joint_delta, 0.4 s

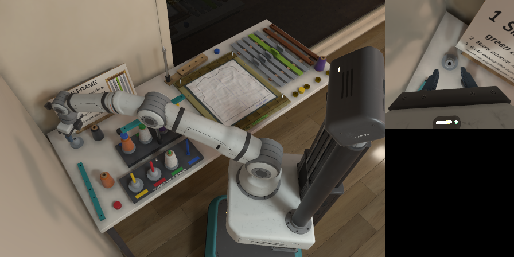R joints 11 64 44 -1 61 2, 830 -147 885, 19 -5 -98, -22 -97 0, 54. Torso joints 469. Base. Camera 213 562 1998, 9 -57 -82, -99 -10 -4

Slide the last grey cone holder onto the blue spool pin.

R503542453504495480500 B500500500
